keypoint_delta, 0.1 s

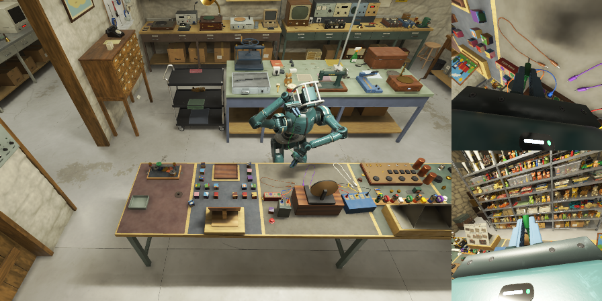R 487 1006 1349, 25 10 -96, -97 0 -25, 11. L 538 1530 1339, -48 83 -30, 87 49 -5, 11. Base. Camera 2500, -1 71 71, 100 2 0

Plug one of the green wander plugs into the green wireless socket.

R500500500489500497511500503 L506497496498496496520505485 B500500500
